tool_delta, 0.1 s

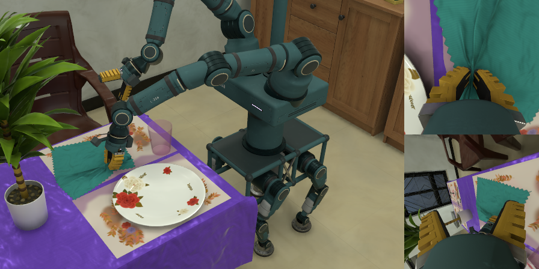R -326 904 1534, -77 56 -32, 46 82 33, 85. L -312 1091 1345, -25 96 -15, -53 0 85, 5. Camera 1109, 0 58 81, 100 0 0

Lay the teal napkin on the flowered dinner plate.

R500500500500500500499 L504498482500500500501
